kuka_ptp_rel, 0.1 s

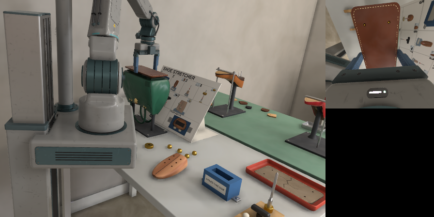R joints -92 23 -30 106 14 54 116, 236 443 286, 1 1 -100, 86 51 1, 99. Torso joints 554. Base. Camera 104 -886 555, 16 93 -32, 99 -14 9

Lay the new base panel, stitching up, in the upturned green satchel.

PTP_REL {A1 0.08, A2 0.16, A3 0.09, A4 0.17, A5 0.12, A6 -0.33, A7 -0.11}
GRIP(89.1)
